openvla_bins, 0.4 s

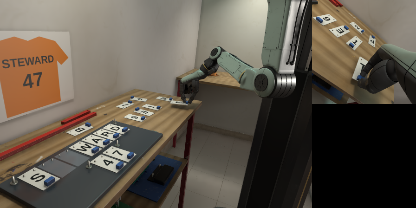R 160 -21 1093, -6 94 33, -92 -18 35, 0, tips 18 43 149, 22 68 150, 8 53 80, -14 49 71. Base. Camera 381, 6 -94 -33

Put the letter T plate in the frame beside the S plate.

86 119 86 128 128 128 0 129 127 128 128 128 128 128 129 125 128 129 125 128 128 128
